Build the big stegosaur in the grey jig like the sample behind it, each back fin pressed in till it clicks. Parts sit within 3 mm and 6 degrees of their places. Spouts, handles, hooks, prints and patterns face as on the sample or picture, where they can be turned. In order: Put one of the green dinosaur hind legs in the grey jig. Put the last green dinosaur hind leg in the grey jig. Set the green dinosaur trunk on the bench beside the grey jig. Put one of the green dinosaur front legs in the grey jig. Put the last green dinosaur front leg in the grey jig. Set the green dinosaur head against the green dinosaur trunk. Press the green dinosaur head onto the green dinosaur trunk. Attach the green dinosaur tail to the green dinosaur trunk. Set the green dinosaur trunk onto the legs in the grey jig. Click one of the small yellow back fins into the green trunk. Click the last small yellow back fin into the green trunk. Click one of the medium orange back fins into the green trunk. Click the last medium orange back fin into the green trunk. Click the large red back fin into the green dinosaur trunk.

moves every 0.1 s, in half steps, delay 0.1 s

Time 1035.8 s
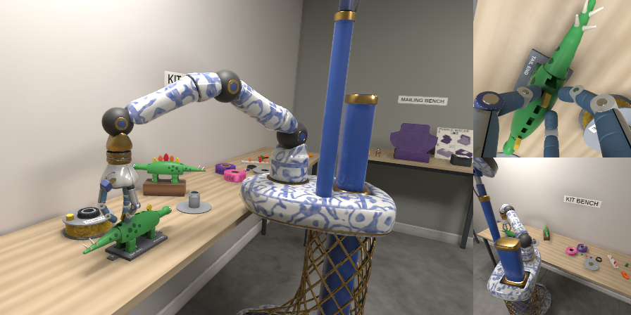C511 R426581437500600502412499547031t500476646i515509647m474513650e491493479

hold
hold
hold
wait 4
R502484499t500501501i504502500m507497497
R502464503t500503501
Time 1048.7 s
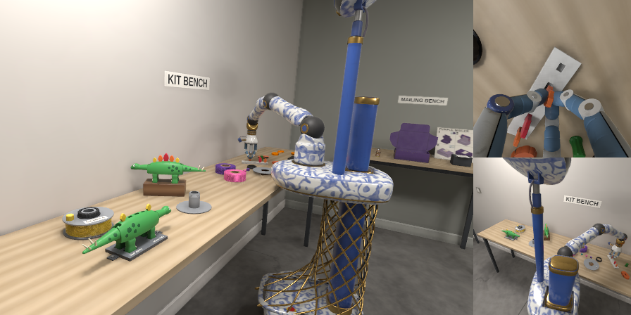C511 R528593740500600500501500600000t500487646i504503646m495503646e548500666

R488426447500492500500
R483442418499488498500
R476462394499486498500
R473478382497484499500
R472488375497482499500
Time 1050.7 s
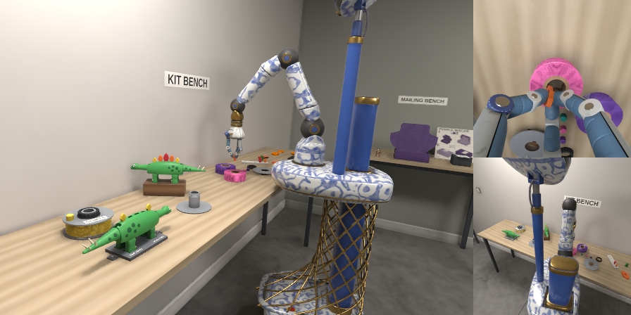C511 R499573619499600500444499583000t500487646i504503646m495503646e556454601

R471492374498482501500
R471494374498482501500
R471494374498482501500
R471494374498482501500
R471494374498482501500
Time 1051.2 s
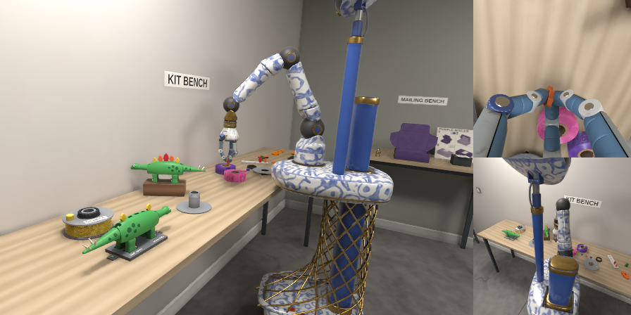C511 R491571585499600500431499573000t500487646i504503646m495503646e553456590

R471494374498482501500
R472494375498482501500
R472494375498482501500
R471494374498480501500
R471494374498482501500
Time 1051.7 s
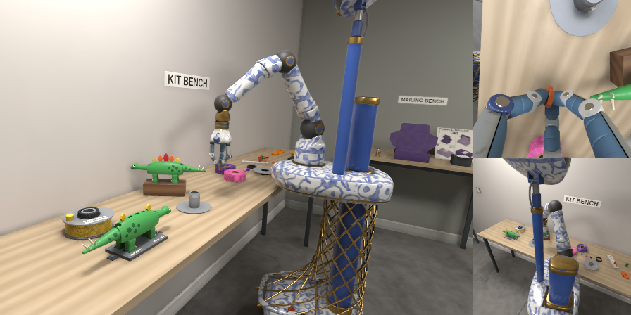C511 R484569555499600500421499562000t500487646i504503646m495503646e547461579

R474494379498484501500
R477494391498484501500
R481496419498488501500
R486498448498492501500
R493498476
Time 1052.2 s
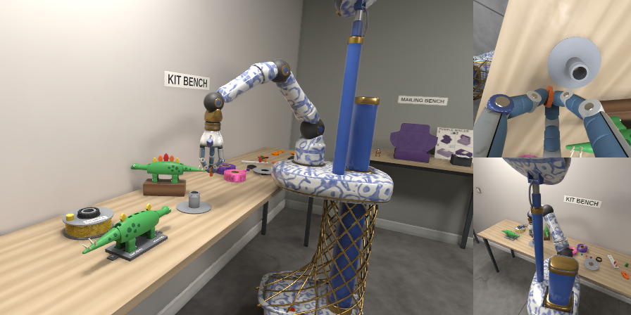C511 R478568525499600500413499550000t500487646i504503646m495503646e540472566

hold
hold
hold
B500502500
B502507500
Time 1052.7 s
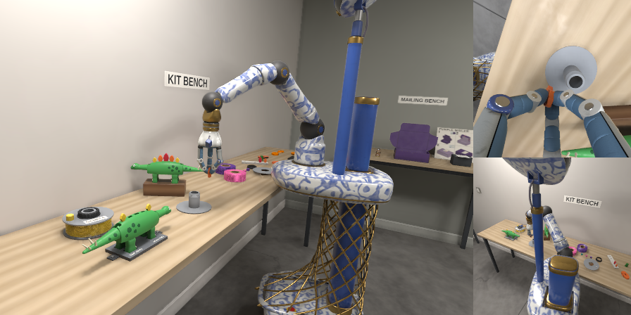C511 R477568522498600499412499548000t500487646i504503646m495503646e539474564

B504515500
B506523500
B507531500
B508537500
B510542500
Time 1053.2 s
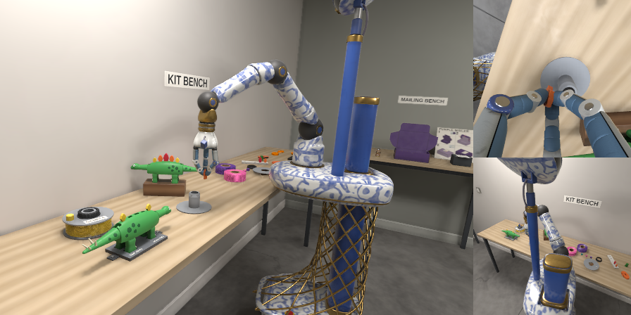C511 R472568511498600499412499548000t500487646i504503646m495503646e534474552

B511547500
B512551500
B513554500
B513555500
B513554500
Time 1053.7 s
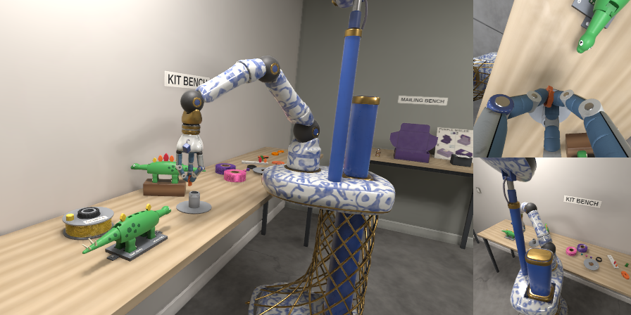C511 R460568487498600499412499548000t500487646i504503646m495503646e522474527

B513553500
B512551500
B511548500
B510543500
B509537500
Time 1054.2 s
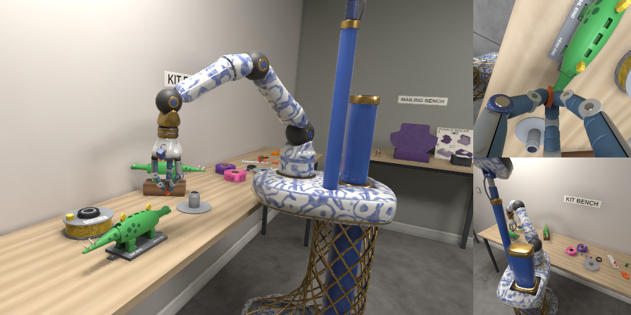C511 R449568461498600499412499548000t500487646i504503646m495503646e510474502

B507530500
B505523500
B504516500
B502508500
hold
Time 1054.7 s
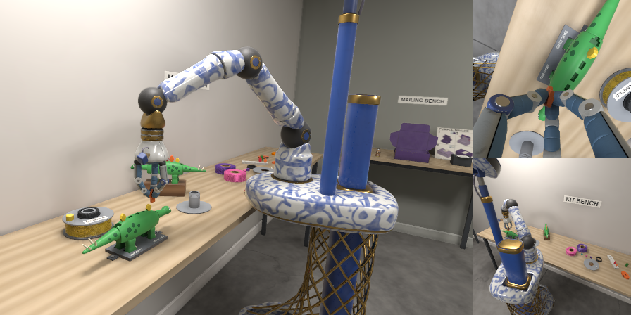C511 R443568449498600499412499548000t500487646i504503646m495503646e505474492

hold
hold
hold
R488500507
R475502517500498500500
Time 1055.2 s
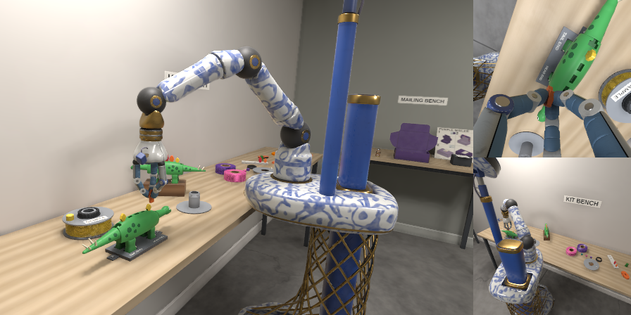C511 R443568449498600499412499548000t500487646i504503646m495503646e505474492

R464512521501498502500
R462522522501498502500
R476528514
R491528508
R498516504
